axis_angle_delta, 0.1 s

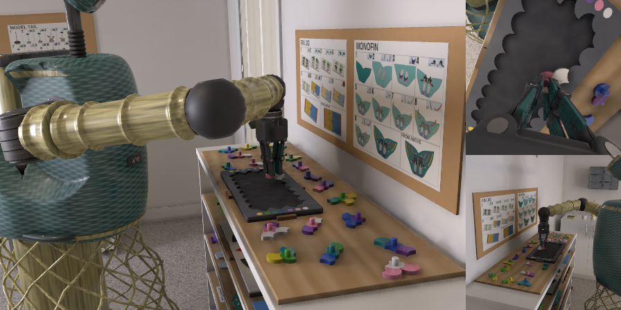R 510 241 75, 0 -1 -100, 62 78 -1, 12. Base. Camera 1008 -1021 479, -43 87 -26, 90 43 -5

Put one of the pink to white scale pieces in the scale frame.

position: 0.1 0.0 -0.7; rotation: 0.42 -0.16 0.89 0.1; gripper: 0.0
base: 0.0 0.0 0.0
